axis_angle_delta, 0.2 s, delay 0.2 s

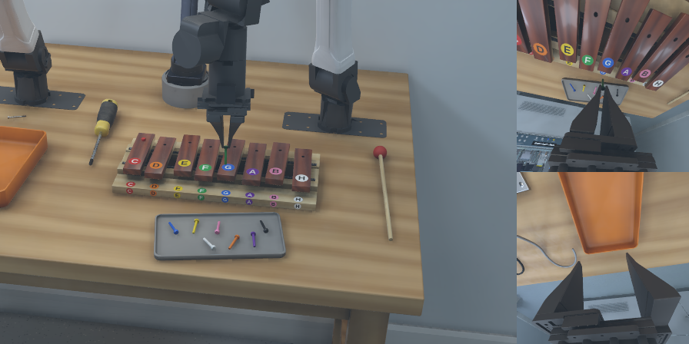R 400 -297 127, 3 -1 -100, -1 100 -1, 75. L 325 125 101, 24 3 -97, -12 99 0, 7. Camera 1522 289 816, -84 -8 -54, -11 99 4

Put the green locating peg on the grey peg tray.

right position: 0.0 0.0 0.0
left position: 6.3 3.8 -1.7; rotation: 0.12 -0.93 0.35 12.6; gripper: 0.6
